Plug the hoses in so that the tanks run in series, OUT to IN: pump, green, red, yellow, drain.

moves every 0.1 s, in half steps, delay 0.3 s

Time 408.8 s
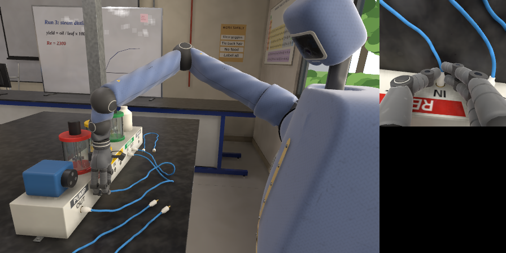C516 R423621445499600500498500400002t500485675i515506677m485513678e497493512

Ri500510501m500508501
R503496498t500497500i500503500m500503500
hold
R503496498t500501500m500499500
R502494496
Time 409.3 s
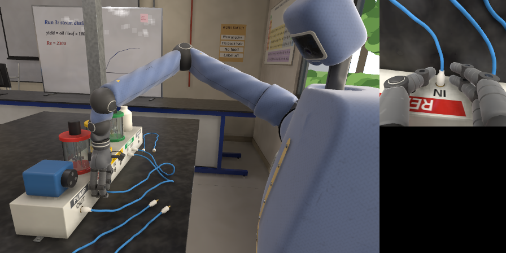C516 R422621444499600500498500400031t500472677i515526678m485526678e497493512

R502496496
hold
hold
hold
R508484497500498500500
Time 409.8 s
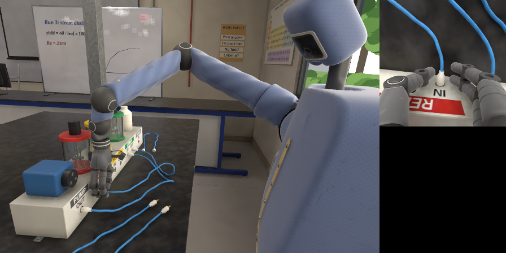C516 R423621444499600500498500400031t500473677i515526678m485526678e497492512

R514470496500492500500
R524458493500474500500
R534454490502454499500e522460497
R538460489502436499500e523454495
R541472485501424497500e520462494
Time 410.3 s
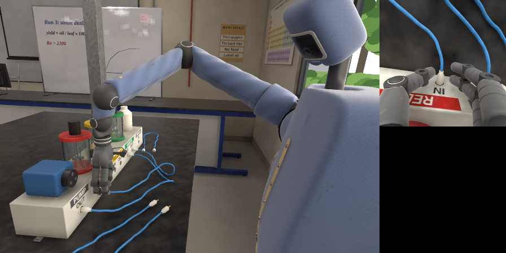C516 R425617444499600500503500400031t500473677i515526678m485526678e499490513

R539482486501418497500e516470495
R536490489502416499500e514472493
R533494488502416499500e512474492
R533496488501416497500e511476491
R532498486501416497500e509478492
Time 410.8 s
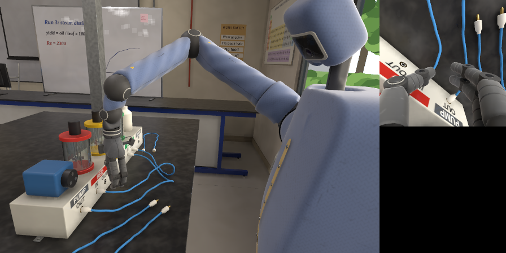C516 R435609441500600500565500424031t500473677i515526678m485526678e505479512

R532500486500416500500e509480492
R530500487500416500500e509480492
R528500489500418500500e509482492
R528496489502418499500e509480489
R526494488502416499500e510478486
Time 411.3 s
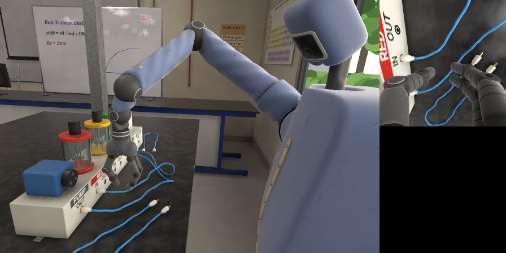C516 R444609439500600500600500496031t500473677i515526678m485526678e509471509

R516486485500416500500e510474482
R509480477499416498500e507472478
R508482476502416499500e501476473
R510490475502418499500e500480474
R513494477500418500500e503480476
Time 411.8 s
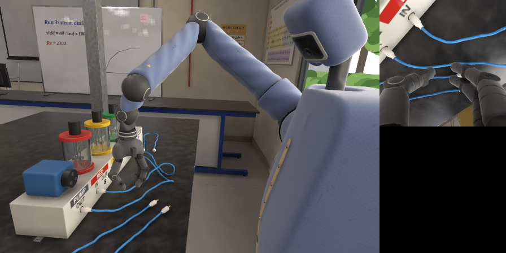C516 R450608436500600501578500563031t500473677i515526678m485526678e512463505

R518496481499416498500e506480480
R523496487499416498500e509480485
R525496491500416500500e506498506
R526500492500416500500e501516523
R527506497502418499500
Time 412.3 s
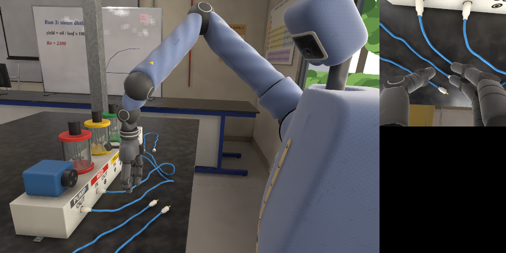C516 R453605430500600500500500600031t500473677i515526678m485526678e513456497

R525516498502426499500
R523524495500438500500
R516528495500458500500
R509524496500476500500
R505512497
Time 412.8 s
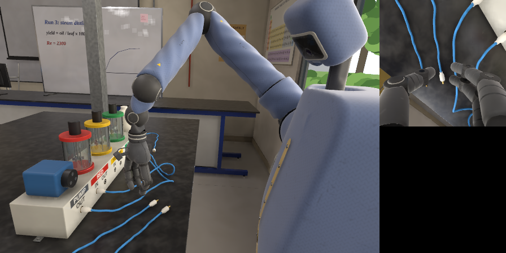C516 R459607429500600501435499576031t500473677i515526678m485526678e515455497

R503502498500498500500
hold
R501496497
hold
hold
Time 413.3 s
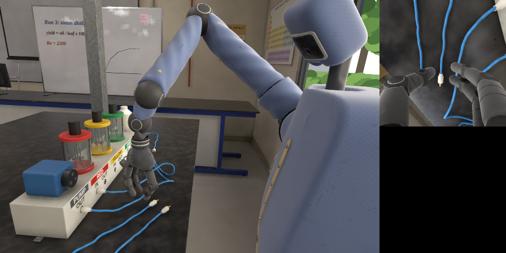C516 R462613429500600500420500560031t500473677i515526678m485526678e513457497

R499500498
R498500497
hold
hold
hold
